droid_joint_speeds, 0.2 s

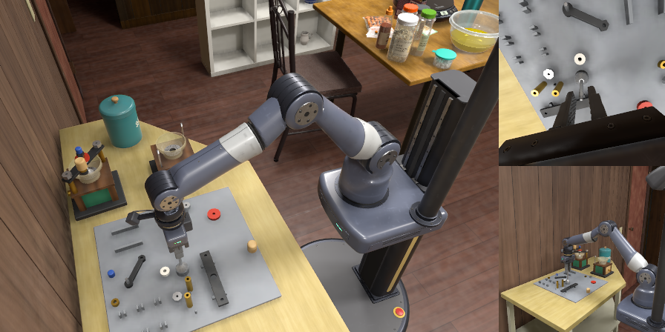R joints -7 53 55 0 71 4, 643 70 116, 1 0 -100, 6 -100 0, 23. Torso joints 590. Base. Camera 645 656 977, -22 -67 -71, -95 33 -1

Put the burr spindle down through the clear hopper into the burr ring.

[0.00, 0.00, 0.00, 0.00, 0.01, 0.00, 1.00, 0.000, 0.000, 0.000, 0.00]
